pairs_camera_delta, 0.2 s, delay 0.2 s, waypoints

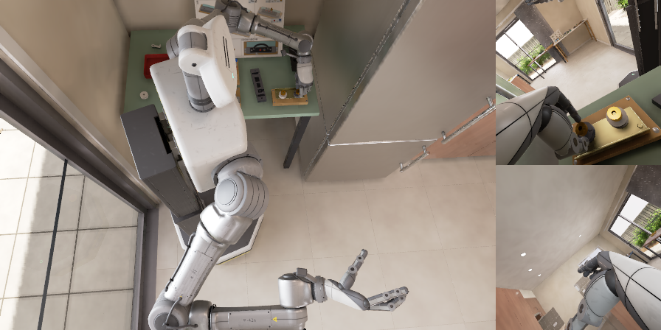R 335 268 756, 79 -60 11, 53 59 -61, 104, tips 9 -10 133, 25 112 135, 7 113 135, -11 113 131. L 242 -351 1435, -2 36 93, -22 -91 35, 18, tips 15 -27 134, 16 -75 136, 7 -47 80, -11 -43 71. Base. Camera 1263, 2 -36 -93

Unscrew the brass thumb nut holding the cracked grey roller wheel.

R: position x=-1 y=-1 z=+0 rotation rx=+0.0 ry=+0.1 rz=+0.0 | L: position x=+0 y=-1 z=+0 rotation rx=+0.3 ry=-0.5 rz=-0.6 grip=-5 thumb thumb_x=+1 thumb_y=-3 thumb_z=+1 index index_x=+0 index_y=+5 index_z=+0 middle middle_x=+0 middle_y=+0 middle_z=+0 ring ring_x=+0 ring_y=+0 ring_z=+0 | base forward=+0 left=+0 turn_left=+0.0
